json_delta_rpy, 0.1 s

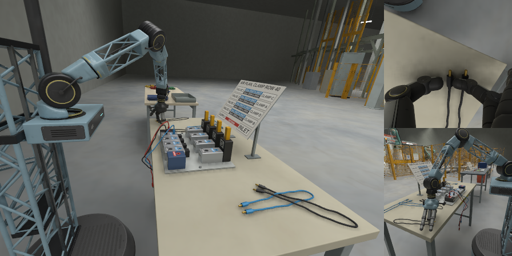R 524 570 867, -5 16 -98, -29 94 17, 17, tips 0 -21 157, 30 125 157, 0 19 160, -30 123 158. Base. Camera 377 -852 1309, 27 91 -32, 96 -27 5

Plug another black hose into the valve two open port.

{"arm": {"position": {"x": 0.7, "y": -4.4, "z": -1.0}, "grip": 0.12}}
